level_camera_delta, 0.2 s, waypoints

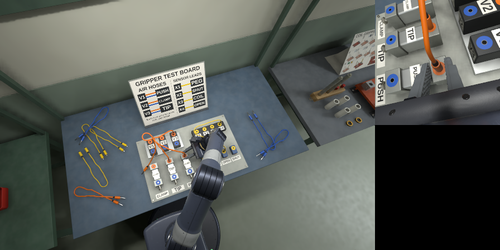R 25 1014 246, -68 69 -24, -34 -1 94, 25. Base. Camera 1086, 3 92 39, 100 -3 0

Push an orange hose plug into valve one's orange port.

R511488504 B500500500
